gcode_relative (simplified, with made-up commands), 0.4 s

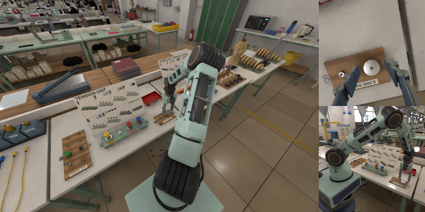R 456 -315 44, 1 -1 -100, 0 -100 1, 64. Base. Camera -13 89 726, 58 -39 -71, -56 -83 0

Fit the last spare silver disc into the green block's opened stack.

G91 G1 X-2.7 Y-0.7 Z-7.2 A0.4 B0.0 C-0.4 S63.8
